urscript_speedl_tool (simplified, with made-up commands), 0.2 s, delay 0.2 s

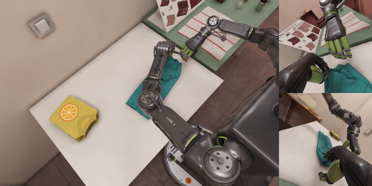R 262 881 634, -23 95 -20, -73 -30 -61, 48, tips 15 15 124, 21 79 125, 4 78 125, -13 79 121, -28 81 110. L 145 863 640, 3 100 6, -37 6 -93, 0, tips 16 -45 122, 21 -58 125, 4 -57 125, -13 -54 122, -28 -56 109. Base. Camera 942, -4 91 42, 100 4 0

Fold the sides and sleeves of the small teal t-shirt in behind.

right: speedl(in_tool([0.015, 0.005, -0.010, 0.21, -0.02, 0.08]), a=5)
right: rq_move(125)
right: set_thumb([0.000, 0.000, 0.000])
right: set_index([0.000, 0.000, 0.000])
right: set_middle([0.000, 0.000, 0.000])
right: set_ring([0.000, 0.000, 0.000])
right: set_little([0.000, 0.000, 0.000])
left: speedl(in_tool([0.003, -0.018, 0.044, -0.07, -0.01, -0.06]), a=5)
left: rq_move(255)
left: set_thumb([0.000, 0.000, 0.000])
left: set_index([0.000, 0.000, 0.000])
left: set_middle([0.000, 0.000, 0.000])
left: set_ring([0.000, 0.000, 0.000])
left: set_little([0.000, 0.000, 0.000])
set_base([0.000, 0.000, 0.00])
